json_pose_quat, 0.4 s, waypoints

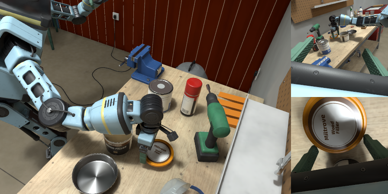R 467 -658 945, 2 2 -100, -58 -81 -3, 102. L 436 48 1221, -7 -99 -7, -91 9 -39, 110. Camera 275 -1130 1658, 25 70 -67, 96 -29 5
{"right": {"position": [0.467, -0.658, 0.945], "rotation": [0.013, -0.952, 0.305, -0.006], "gripper": 0.102}, "left": {"position": [0.436, 0.048, 1.221], "rotation": [0.395, 0.380, -0.625, 0.556], "gripper": 0.110}}

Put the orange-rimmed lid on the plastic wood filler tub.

{"right": {"position": [0.436, -0.621, 1.018], "rotation": [0.012, -0.952, 0.306, -0.006], "gripper": 0.099}, "left": {"position": [0.435, 0.049, 1.221]}}
